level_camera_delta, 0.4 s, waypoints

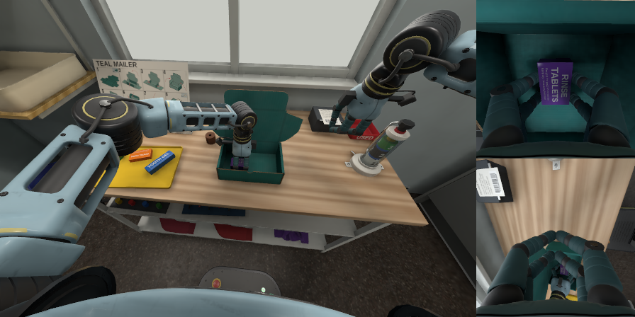R 287 291 352, 2 97 26, -9 26 -96, 0, tips 19 -6 130, 19 7 130, -19 5 130, -19 -8 130. L 14 501 388, 0 100 0, 10 0 100, 39, tips 19 27 131, 19 -28 131, -19 -28 131, -19 27 131. Base. Head 6 50. Camera 521, 0 77 63, 100 0 0

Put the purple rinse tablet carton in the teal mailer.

R499500500500500500500t500501499i500496499m500497499r500503499 L499500500500500500499t500502500i500499500m500499500r500502500 B500499500
